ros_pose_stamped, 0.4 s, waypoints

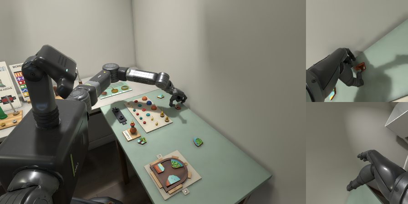R 476 -323 259, 55 83 9, 83 -56 0, 96, tips 15 -12 123, 21 106 124, 4 106 125, -13 107 122, -28 104 102. L 543 480 20, 0 0 -100, -91 -42 0, 28, tips 16 -17 106, 16 -77 108, 6 -44 74, -10 -40 66, -21 -39 59. Base. Camera 357 -440 678, 3 83 -56, 100 -5 -2
right_pose: {position: {x: 0.4760, y: -0.3235, z: 0.2593}, orientation: {x: -0.595, y: -0.318, z: -0.651, w: 0.348}}
right_gripper: {position: 0.0960}
right_thumb: {thumb_x: 0.0149, thumb_y: -0.0120, thumb_z: 0.1231}
right_index: {index_x: 0.0211, index_y: 0.1057, index_z: 0.1242}
right_middle: {middle_x: 0.0039, middle_y: 0.1063, middle_z: 0.1253}
right_ring: {ring_x: -0.0126, ring_y: 0.1067, ring_z: 0.1216}
right_little: {little_x: -0.0282, little_y: 0.1044, little_z: 0.1022}
left_pose: {position: {x: 0.5432, y: 0.4797, z: 0.0197}, orientation: {x: -0.844, y: 0.537, z: -0.002, w: 0.000}}
left_gripper: {position: 0.0279}
left_thumb: {thumb_x: 0.0162, thumb_y: -0.0172, thumb_z: 0.1065}
left_index: {index_x: 0.0160, index_y: -0.0766, index_z: 0.1077}
left_middle: {middle_x: 0.0062, middle_y: -0.0435, middle_z: 0.0743}
left_ring: {ring_x: -0.0099, ring_y: -0.0402, ring_z: 0.0656}
left_little: {little_x: -0.0215, little_y: -0.0394, little_z: 0.0594}
base: {forward: 0.0000, left: 0.0000, turn_left: 0.000}

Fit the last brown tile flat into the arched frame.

right_pose: {position: {x: 0.4759, y: -0.3236, z: 0.2593}, orientation: {x: -0.595, y: -0.318, z: -0.651, w: 0.348}}
left_pose: {position: {x: 0.5435, y: 0.4790, z: -0.0020}, orientation: {x: -0.841, y: 0.542, z: -0.001, w: -0.001}}
left_gripper: {position: 0.0282}
left_thumb: {thumb_x: 0.0163, thumb_y: -0.0170, thumb_z: 0.1065}
left_index: {index_x: 0.0157, index_y: -0.0767, index_z: 0.1077}
left_middle: {middle_x: 0.0062, middle_y: -0.0436, middle_z: 0.0743}
left_ring: {ring_x: -0.0100, ring_y: -0.0401, ring_z: 0.0657}
left_little: {little_x: -0.0210, little_y: -0.0395, little_z: 0.0595}
